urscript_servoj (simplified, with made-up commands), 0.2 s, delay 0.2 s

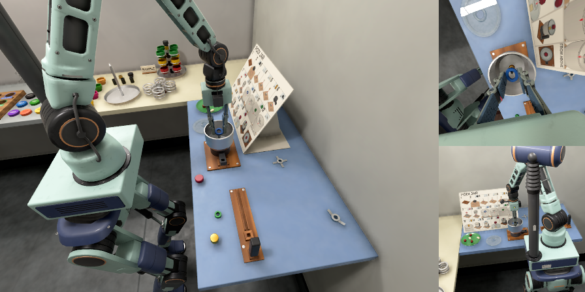R joints -33 23 -4 123 3 34 -63, 375 195 927, 0 0 -100, 100 0 0, 30. Torso joints 387. Base. Camera 320 -415 1435, 6 71 -70, 99 -14 -5
servoj([-0.5772, 0.4047, -0.0704, 2.1473, 0.0454, 0.5907, -1.0989])
rq_move(199)
set_torso([0.387])
set_base([0.000, 0.000, 0.0000])

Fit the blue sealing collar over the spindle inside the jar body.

servoj([-0.5785, 0.4769, -0.0695, 2.1543, 0.0587, 0.5111, -1.1092])
set_base([0.000, 0.000, -0.0002])
